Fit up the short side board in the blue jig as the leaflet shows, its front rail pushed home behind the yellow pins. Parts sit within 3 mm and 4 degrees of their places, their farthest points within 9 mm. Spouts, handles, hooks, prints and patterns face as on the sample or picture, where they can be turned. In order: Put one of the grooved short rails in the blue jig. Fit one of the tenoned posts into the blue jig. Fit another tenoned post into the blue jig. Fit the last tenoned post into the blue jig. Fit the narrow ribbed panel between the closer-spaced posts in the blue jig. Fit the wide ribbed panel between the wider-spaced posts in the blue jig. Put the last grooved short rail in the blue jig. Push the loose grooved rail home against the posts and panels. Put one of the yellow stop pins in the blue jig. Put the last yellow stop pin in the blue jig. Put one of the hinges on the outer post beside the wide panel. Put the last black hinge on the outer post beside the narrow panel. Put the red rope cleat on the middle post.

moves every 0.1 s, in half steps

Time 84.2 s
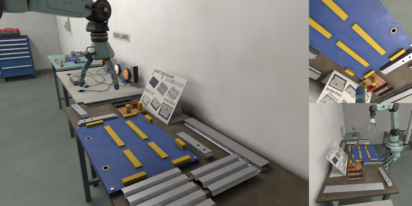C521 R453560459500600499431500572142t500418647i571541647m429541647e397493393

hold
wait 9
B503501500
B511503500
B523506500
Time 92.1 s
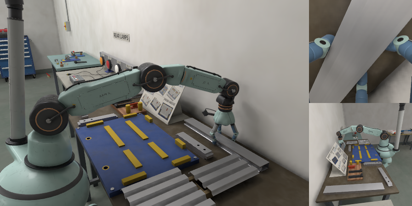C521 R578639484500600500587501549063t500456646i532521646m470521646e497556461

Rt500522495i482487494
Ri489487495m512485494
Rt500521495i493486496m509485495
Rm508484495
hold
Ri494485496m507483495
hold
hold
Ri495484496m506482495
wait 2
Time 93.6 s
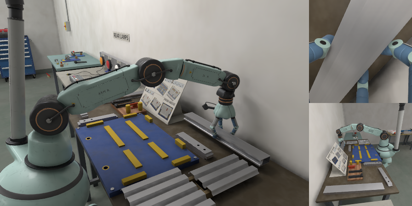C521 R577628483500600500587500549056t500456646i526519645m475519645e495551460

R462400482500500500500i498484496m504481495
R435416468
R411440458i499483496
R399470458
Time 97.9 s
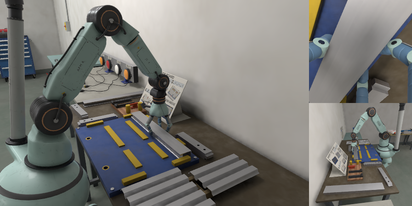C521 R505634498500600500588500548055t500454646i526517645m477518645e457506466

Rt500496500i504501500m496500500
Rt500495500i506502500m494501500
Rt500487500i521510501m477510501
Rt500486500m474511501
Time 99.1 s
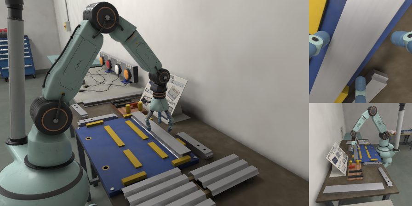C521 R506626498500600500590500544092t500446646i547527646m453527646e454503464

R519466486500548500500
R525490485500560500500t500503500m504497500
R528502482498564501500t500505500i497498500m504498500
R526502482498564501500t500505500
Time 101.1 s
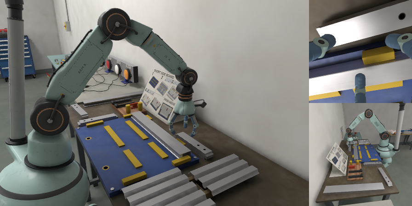C521 R533624479499600500467500405077t500454646i540523647m460523646e467509458

R526502482498566501500
R524502483498562501500
R524502483499560498500
R522502483499554498500
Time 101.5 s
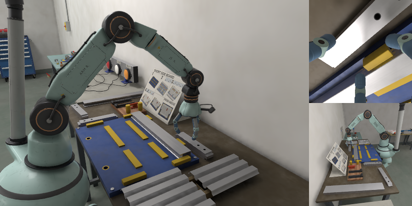C521 R538624475499600499432499427077t500454646i540523647m460523646e470512457

R515502487500542500500
R510502493500528500500
R505500496
R502500499500504500500
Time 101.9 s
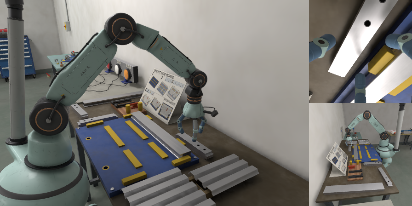C521 R541624473499600500414499449077t500454646i540523647m460523646e472513456

hold
R500500500
R500502500
R500518500
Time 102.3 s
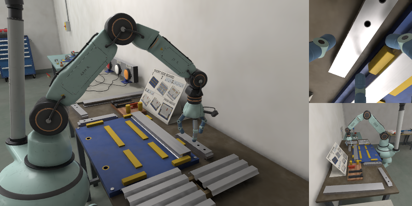C521 R541625473499600500414499449077t500454646i540523647m460523646e472513456

R500534500
R500542500499498498500
R500544500
R500538500
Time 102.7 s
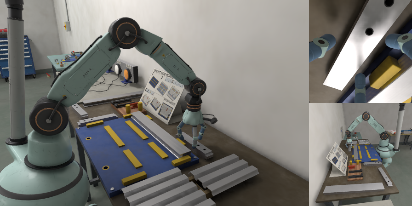C521 R541634473500600499414499449077t500454646i540523647m460523646e475516457

R500534500
R500520500
hold
hold
Rt500506500i495497500m505497500
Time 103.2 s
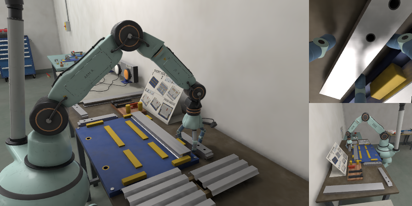C521 R541637473500600500414500449077t500454646i540523647m460523646e477518458

Rt500512500i490494500m511494500
Rt500512500i490494500
Rt500512500i490494500m510495500
Rt500512500i489494500m498501500
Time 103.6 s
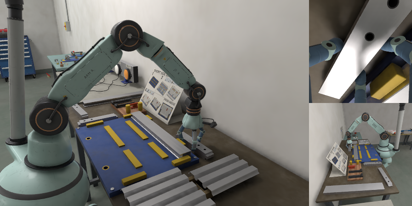C521 R541637473500600500414500449055t500465647i531518647m469518647e477518458

Rt500499500i489493500
Rt500501499i494495499m500499500
Rt500507498i495494497m510493498
Rt500515496i490492495m516490496
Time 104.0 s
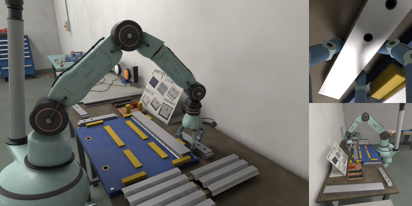C521 R541637473500600500414500449052t500465647i526517647m469518646e477518458

Rt500518495i486490493m518489494
Rt500517494i486488493m513490495
Ri489488494m508489496
Ri490489494m510490495
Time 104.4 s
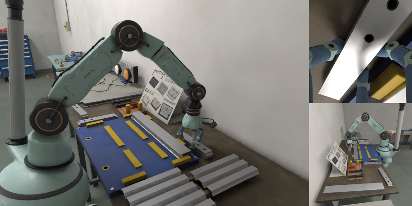C521 R541637473500600500414500449043t500467647i521517645m477517645e477518458

Rt500516495
hold
R500496500
R500480500
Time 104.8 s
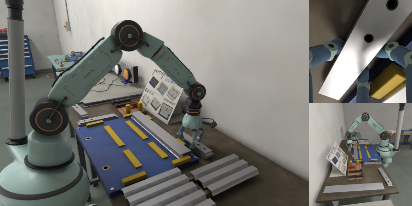C521 R541637473500600500414500449042t500467647i520517645m479517644e477518458

R498458501
R494428500500496500500
R483408499500488500500
R457418495502470501500
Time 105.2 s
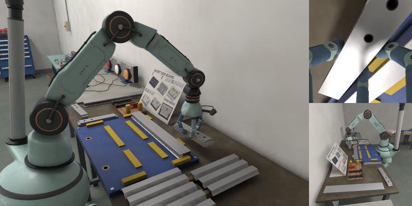C521 R538621473500600500418500443041t500467647i520517644m479517644e470511456

R432442494502454501500
R417464494502444501500
R413480493505440503500
R413486493505440503500
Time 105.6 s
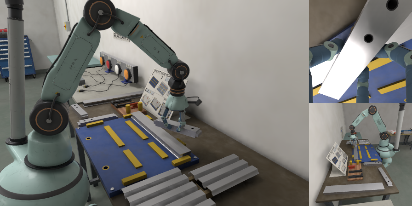C521 R521614471498600503448501414041t500467647i520517644m480517644e456500453

R413488493504440501500
R411488494504438501500
R413488493504440501500
R412488491504440501500
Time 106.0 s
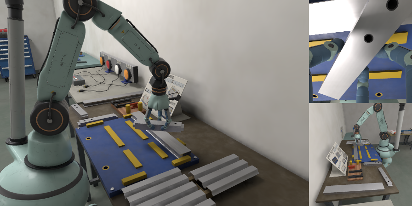C521 R501612470497600505492505400041t500467647i520517644m480517644e442493449

R413488493506440500500
R413488493506440500500
R415492493506442498500
R428512495504452499500
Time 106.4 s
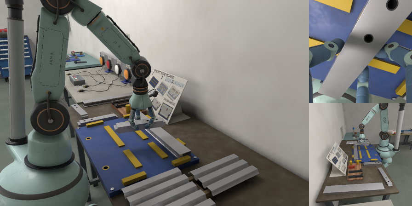C521 R483611469496600508534509406041t500467647i520517644m480517644e427488445

R445536497504462499500i492489496m507490496
R466556497502476501500
R483562499501488502500
R494556500
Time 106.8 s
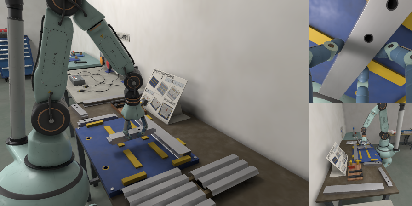C521 R476621469495600508548510413041t500467647i520517644m479517644e430489446

R500540500
R499520498502500499500
hold
hold
